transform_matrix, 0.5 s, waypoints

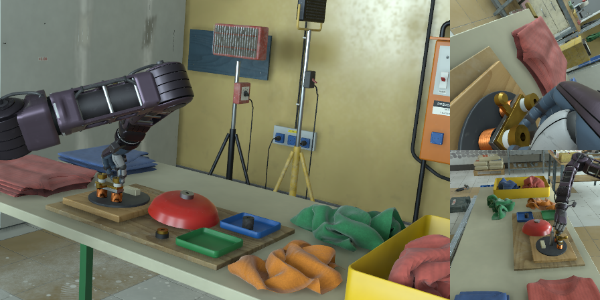R 497 -53 100, 26 -3 -96, 9 100 -1, 10, tips 12 24 104, 13 55 105, 6 37 59, -8 34 53, -18 33 48. Base. Camera -644 -1061 505, 84 51 -20, 53 -84 7
matrix: -0.961 0.090 0.262 0.497 0.084 0.996 -0.034 -0.053 -0.264 -0.011 -0.964 0.100; gripper: 0.010; thumb: 0.012 0.024 0.104; index: 0.013 0.055 0.105; middle: 0.006 0.037 0.059; ring: -0.008 0.034 0.053; little: -0.018 0.033 0.048
base: 0.000 0.000 0.000

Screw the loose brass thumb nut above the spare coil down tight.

matrix: -0.776 0.596 0.205 0.497 0.574 0.803 -0.163 -0.052 -0.261 -0.009 -0.965 0.101; gripper: 0.000; thumb: 0.014 0.038 0.100; index: 0.015 0.043 0.101; middle: 0.006 0.037 0.055; ring: -0.008 0.034 0.050; little: -0.018 0.033 0.045
